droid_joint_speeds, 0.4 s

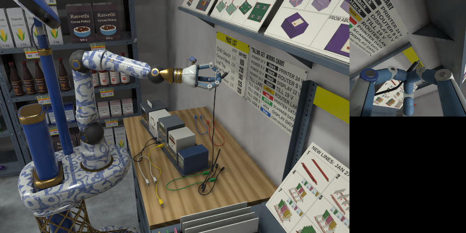R joints 55 -5 16 107 -33 -13 93, 537 -333 1426, 85 -53 -3, -44 -74 50, 0, tips 0 -9 134, 5 3 131, -8 6 134. Torso joints 567. Base. Camera -40 -1182 1790, 36 81 -46, 91 -42 -2

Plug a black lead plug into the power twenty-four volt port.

[-0.25, -0.05, -0.17, -0.22, 0.19, 0.41, -0.18, 1.00, 0.000, 0.000, 0.000, 0.000, 0.000, 0.000, 0.000, 0.000, 0.000, 0.000, 0.000, 0.000, 0.000]
